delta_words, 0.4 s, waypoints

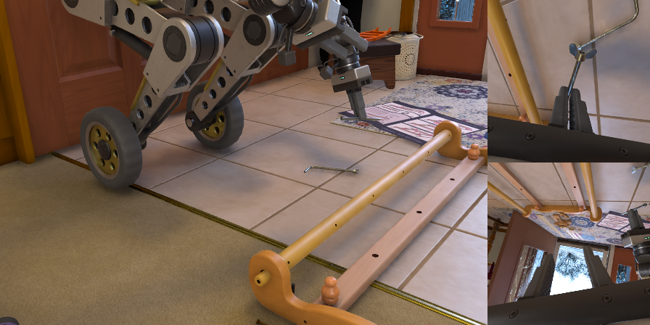R 205 167 982, 78 52 35, -58 40 71, 42. L 298 388 1263, 27 93 -24, -41 33 85, 5. Camera 535, -1 38 93, 100 3 0

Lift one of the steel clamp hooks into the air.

R right 0 tipaway 37 cw 25 tipleft 17 L right 14 up 50 near 78 tipnear 9 ccw 3 tipleft 2 close 5
